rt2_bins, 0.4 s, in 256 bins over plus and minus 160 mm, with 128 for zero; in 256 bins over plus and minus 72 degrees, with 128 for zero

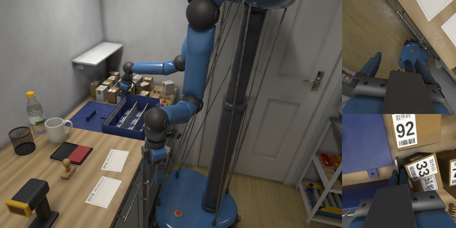R 556 -174 872, 21 0 -98, -1 -100 0, 10. L 160 510 1000, 0 0 -100, 56 -83 0, 94. Base. Camera 11 1117 1639, 14 -83 -53, -98 -21 6

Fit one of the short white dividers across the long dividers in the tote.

0 128 128 131 128 128 128 255 128 128 128 128 128 128 0 128 128 128
